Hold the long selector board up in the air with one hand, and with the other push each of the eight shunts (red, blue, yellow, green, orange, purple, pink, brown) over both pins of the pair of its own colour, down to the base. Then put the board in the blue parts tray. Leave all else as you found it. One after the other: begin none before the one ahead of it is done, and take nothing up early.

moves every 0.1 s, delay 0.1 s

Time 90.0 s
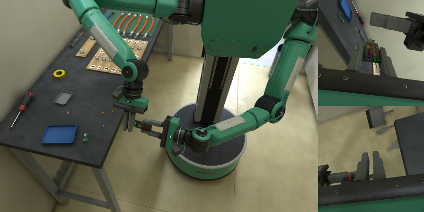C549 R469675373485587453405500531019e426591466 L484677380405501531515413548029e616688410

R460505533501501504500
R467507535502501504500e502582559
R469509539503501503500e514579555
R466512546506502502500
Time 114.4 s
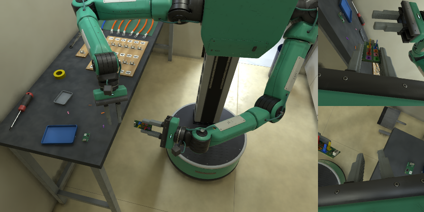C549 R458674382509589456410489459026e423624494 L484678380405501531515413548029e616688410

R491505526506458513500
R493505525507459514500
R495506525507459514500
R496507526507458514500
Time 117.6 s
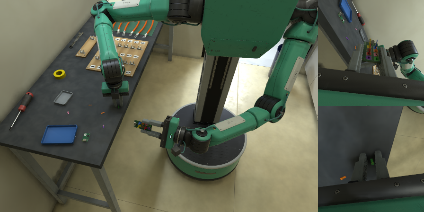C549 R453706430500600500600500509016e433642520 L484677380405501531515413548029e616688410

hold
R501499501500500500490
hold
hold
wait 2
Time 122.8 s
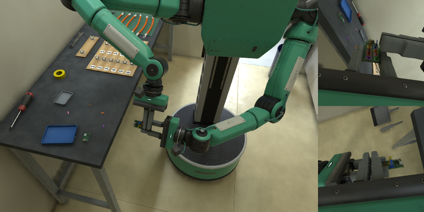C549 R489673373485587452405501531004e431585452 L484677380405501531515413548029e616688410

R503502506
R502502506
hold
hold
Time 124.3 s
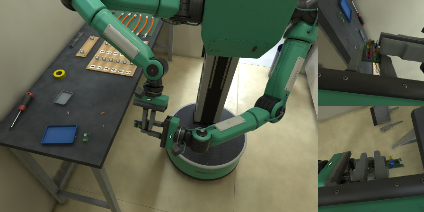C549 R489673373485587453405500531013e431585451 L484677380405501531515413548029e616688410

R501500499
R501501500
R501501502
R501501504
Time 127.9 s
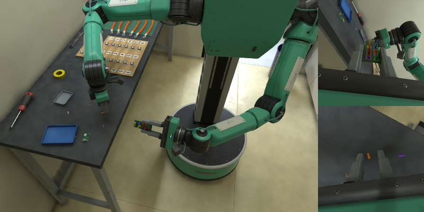C549 R440700418501600500540499408026e428634510 L484677380405501531515413548029e616688410

R501505502500500501500e500501498
Re500501498
hold
R501498501500500500490
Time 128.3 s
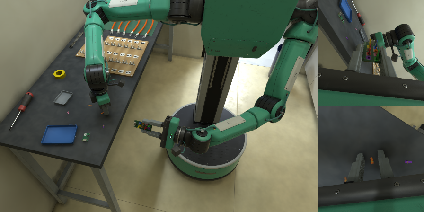C549 R439704419500600500542500409026e428635511 L484677380405501531515413548029e616688410

R501500501
R500502500
R500503500
R501503501
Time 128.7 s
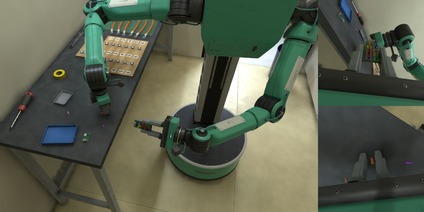C549 R439705419500600500542500409016e428635511 L484677380405501531515413548029e616688410

R501504501
R501504501
R501499501
hold
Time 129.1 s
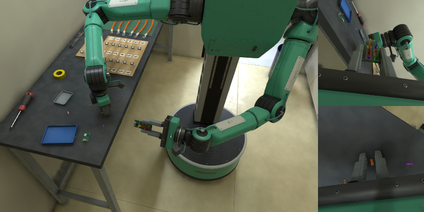C549 R439706419500600500542500409016e428634510 L484677380405501531515413548029e616688410

hold
hold
hold
hold
R501499501500500500490
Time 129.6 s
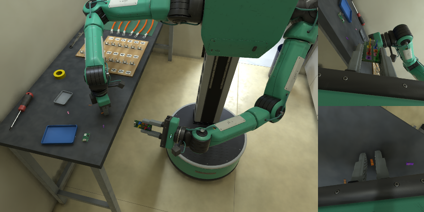C549 R439706419500600500542500409016e428634510 L484677380405501531515413548029e616688410

hold
hold
hold
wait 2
R501488500
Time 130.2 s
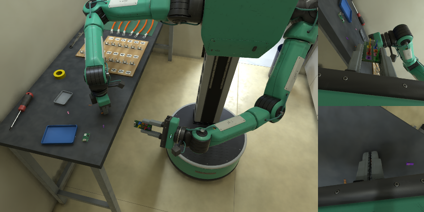C549 R439706419500600500542500409004e428634510 L484677380405501531515413548029e616688410

R502474497499502500500
R504459490497513499500
R507450482496526498500
R509451475494534497500
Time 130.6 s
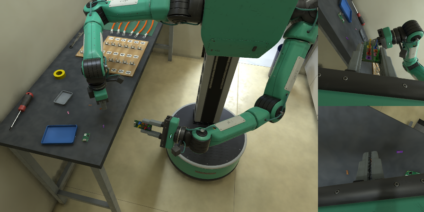C549 R440693416501600497530497405004e428636510 L484677380405501531515413548029e616688410

R512456471492538495500
R514461469490539493500e494489483
R515467468489539491500e494487486
R517472467488538489500e495487487
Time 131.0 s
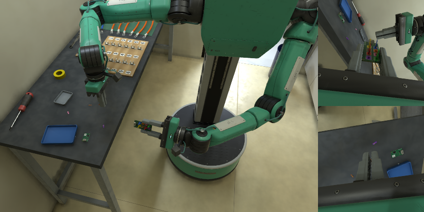C549 R445675403504599484474485405004e426633504 L484677380405501531515413548029e616688410

R519475467488538488500
R521479468488538488500
R524482467488538488500
R528486467490538487500
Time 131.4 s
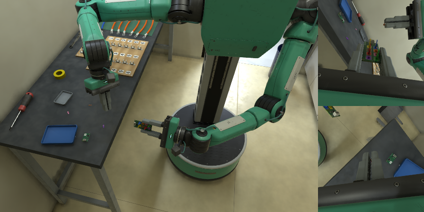C549 R453666388505593464424480439004e424626498 L484677380405501531515413548029e616687410

R531490469491537487500
R535495472492536489500e498446462
R538499475494535490500e504441450
R542506480496533492500e511444439
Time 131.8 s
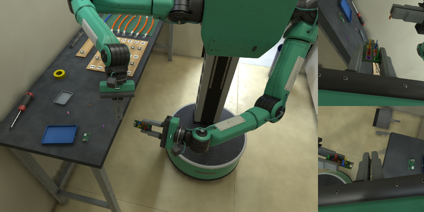C549 R467663375497588452401491491004e422607484 L484678380405501531515413548029e616688410

R547513486497532493500
R544516493498524495500
R533513499499511497500
R519508502
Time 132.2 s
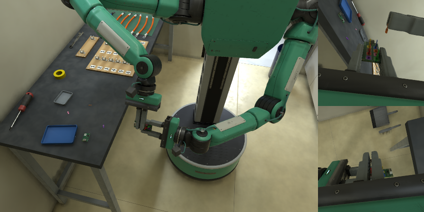C549 R485669369485587453404500530004e429586457 L484678380405500531515413548029e616688410

R508503503
R502500502500500500500
hold
hold
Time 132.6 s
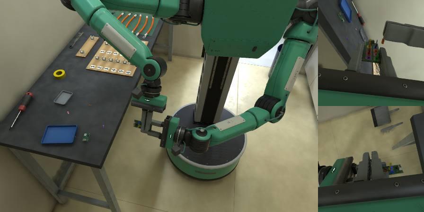C549 R488670370485587453405501531004e431585452 L484677380405501531515413548029e616688410

R497500503
R492501506499500500500
R490501507
R490502508
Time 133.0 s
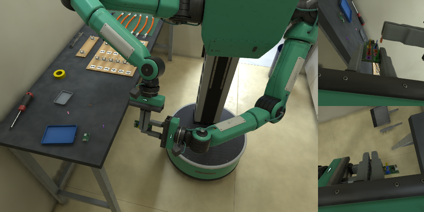C549 R485671371485587452405501531004e430586454 L484677380405501531515413548029e616688410

R494502507
R498502506
R500502506
R502502506
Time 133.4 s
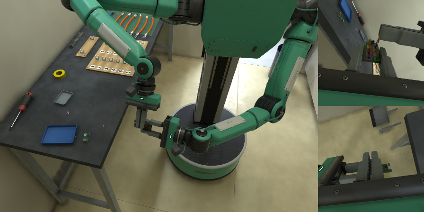C549 R483672374486587452405501531004e428589459 L484677380405501531515413548029e616688410

hold
hold
R501499501
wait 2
R502499503
R502500504
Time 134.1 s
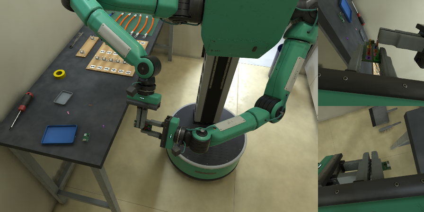C549 R483673375485587452405501531004e427590460 L484677380405501531515413548029e616688410

R502501505
R502502505
hold
hold
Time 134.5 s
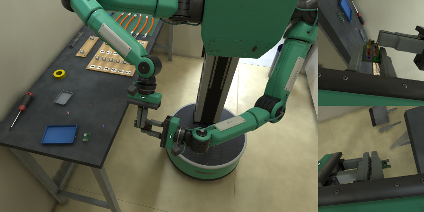C549 R483674376485586452405501531004e427591460 L484678380405501531515413548029e616688410

R501500502
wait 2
R501499501
R501499500501501501509
hold
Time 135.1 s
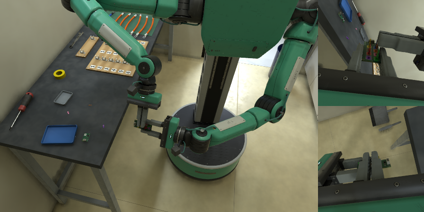C549 R483674376485587452405501531007e427591460 L484678380405501531515413548029e616688410

R501499500500500500500
R500497498
R498495495
R499495494
